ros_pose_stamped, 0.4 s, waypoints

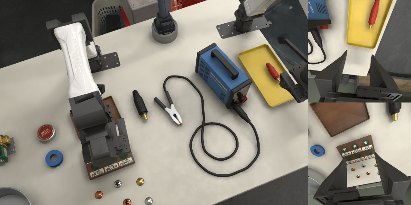R 397 -296 118, -3 -1 -100, 4 100 -1, 75. L 395 293 120, -1 0 -100, -7 100 0, 63. Camera 777 -206 971, -45 8 -89, 27 96 -6
right_pose: {position: {x: 0.3970, y: -0.2962, z: 0.1181}, orientation: {x: -0.019, y: -1.000, z: 0.006, w: 0.017}}
right_gripper: {position: 0.0750}
left_pose: {position: {x: 0.3951, y: 0.2926, z: 0.1199}, orientation: {x: 0.036, y: -0.999, z: 0.001, w: 0.006}}
left_gripper: {position: 0.0629}

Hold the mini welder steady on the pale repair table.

left_pose: {position: {x: 0.3745, y: 0.2573, z: 0.1725}, orientation: {x: 0.089, y: -0.991, z: -0.017, w: -0.095}}
left_gripper: {position: 0.0589}
